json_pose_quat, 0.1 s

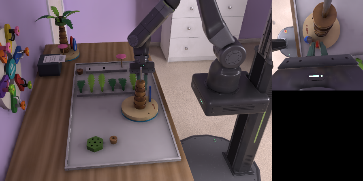R 448 5 88, 0 38 -93, 100 0 0, 17. Base. Camera 625 1091 838, -11 -81 -57, -99 12 2
{"arm": {"position": [0.448, 0.005, 0.088], "rotation": [0.137, -0.693, -0.695, -0.136], "gripper": 0.017}, "base": [0.000, 0.000, 0.000]}

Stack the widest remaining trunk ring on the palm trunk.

{"arm": {"position": [0.448, -0.009, 0.116], "rotation": [0.136, -0.699, -0.689, -0.137], "gripper": 0.049}}
